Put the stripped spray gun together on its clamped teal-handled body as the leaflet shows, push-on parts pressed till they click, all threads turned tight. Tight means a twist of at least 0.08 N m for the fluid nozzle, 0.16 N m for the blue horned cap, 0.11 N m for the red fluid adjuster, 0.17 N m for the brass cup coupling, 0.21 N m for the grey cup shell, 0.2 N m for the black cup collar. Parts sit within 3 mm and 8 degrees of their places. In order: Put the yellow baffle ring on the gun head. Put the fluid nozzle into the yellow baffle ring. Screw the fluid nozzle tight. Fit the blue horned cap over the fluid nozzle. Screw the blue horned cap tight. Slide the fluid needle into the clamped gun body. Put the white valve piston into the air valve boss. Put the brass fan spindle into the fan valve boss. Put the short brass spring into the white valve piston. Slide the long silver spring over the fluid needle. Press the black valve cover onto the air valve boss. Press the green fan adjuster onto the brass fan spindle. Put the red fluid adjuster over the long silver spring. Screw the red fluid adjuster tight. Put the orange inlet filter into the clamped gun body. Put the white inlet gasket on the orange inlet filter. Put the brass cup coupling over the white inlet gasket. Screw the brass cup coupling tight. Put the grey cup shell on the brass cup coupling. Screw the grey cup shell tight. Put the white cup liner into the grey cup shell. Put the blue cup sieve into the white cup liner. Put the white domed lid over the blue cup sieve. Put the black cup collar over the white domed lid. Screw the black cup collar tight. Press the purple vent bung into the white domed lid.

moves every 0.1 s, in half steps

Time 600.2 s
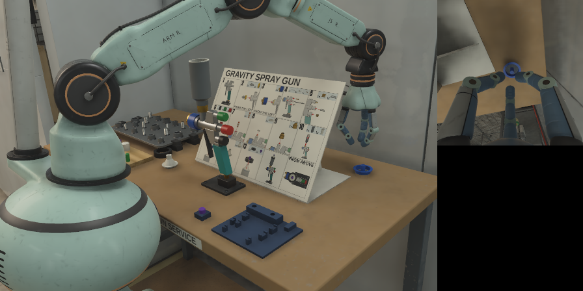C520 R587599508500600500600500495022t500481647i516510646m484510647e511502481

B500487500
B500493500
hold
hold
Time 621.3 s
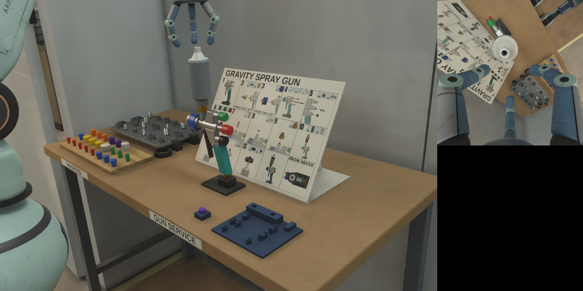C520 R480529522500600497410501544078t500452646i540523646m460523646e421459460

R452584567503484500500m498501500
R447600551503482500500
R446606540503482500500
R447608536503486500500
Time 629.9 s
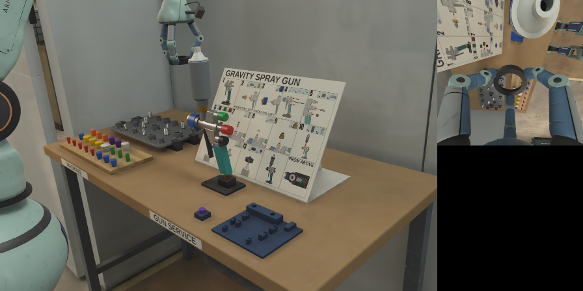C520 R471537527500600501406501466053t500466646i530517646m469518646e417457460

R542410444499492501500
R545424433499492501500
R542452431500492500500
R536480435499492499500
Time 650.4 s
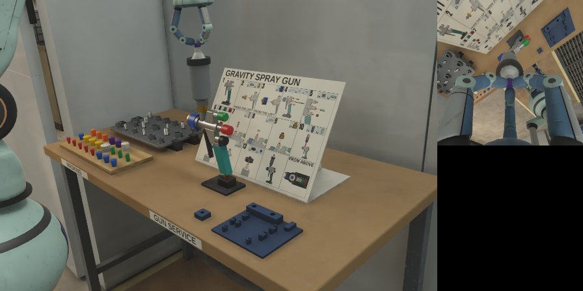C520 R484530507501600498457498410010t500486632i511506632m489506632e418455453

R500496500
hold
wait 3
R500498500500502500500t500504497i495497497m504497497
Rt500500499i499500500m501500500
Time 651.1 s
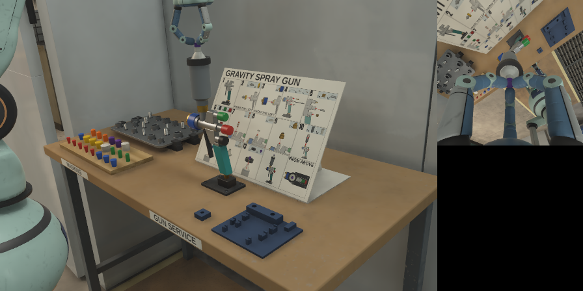C520 R484529507501600498456498410010t500486632i511506632m489506632e418455453

R500498500500502500500t500498500i502501500m498501500
Rt500495500i504502500m496502500
Rt500494501i506503500m494503500
Ri505503500
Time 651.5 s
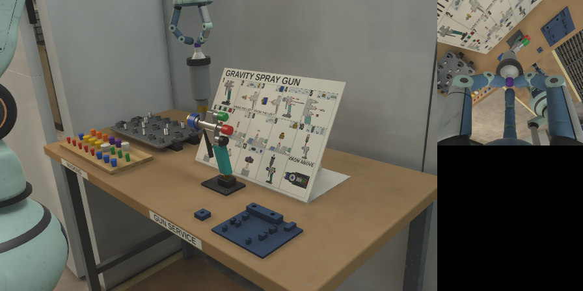C520 R484529507501600498455498411018t500482632i514508632m486508632e418455453

Rt500499500i503502500
R496490496t500489500i511507500m489507500
R490474491t500485505i516510507m484510507
R466466472t500484507
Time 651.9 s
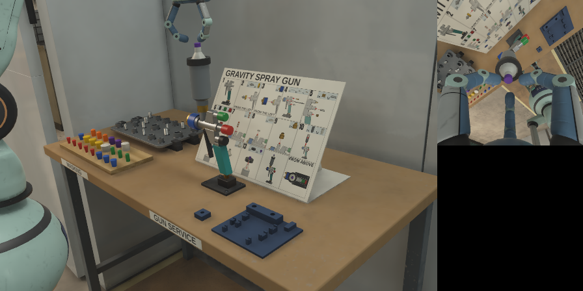C520 R483526506501600498455498411041t500471634i525514634m475514634e416454452

R439466449
R420470427m497502502
R420478419500500500500
R433488430
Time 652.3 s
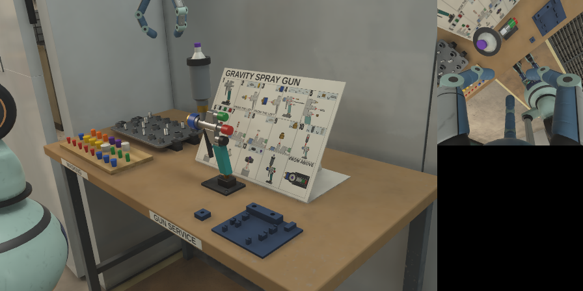C520 R468520492502600498455499410059t500462640i533519639m467519639e400448439

R452498449
R473502473
R490502491
hold
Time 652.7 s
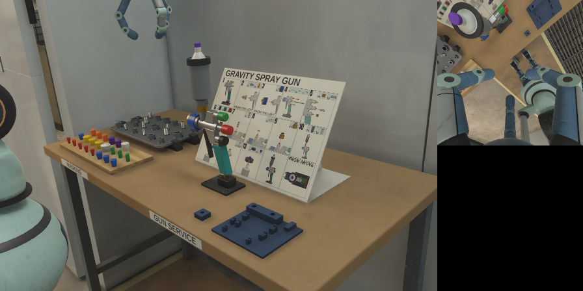C520 R461520485502600498455499411060t500462639i533519639m467519640e393447432

hold
hold
hold
hold
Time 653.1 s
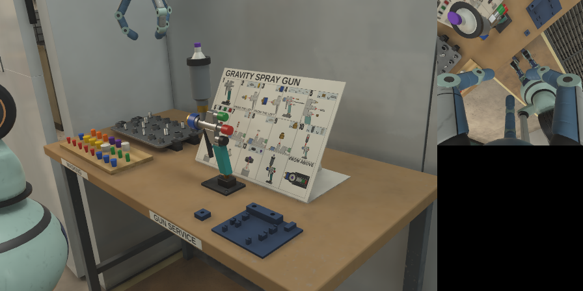C520 R461520485501600498455499411060t500462639i533519639m467519640e393447433

hold
hold
hold
hold
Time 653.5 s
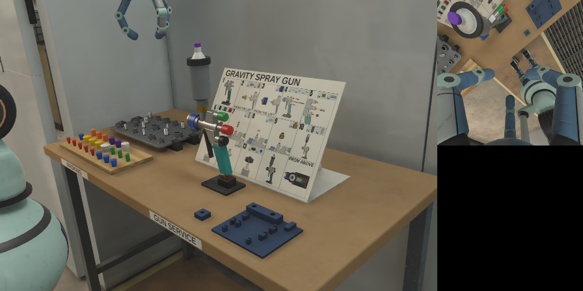C520 R461520485501600498455499411060t500462639i533519639m467519640e393447433

done
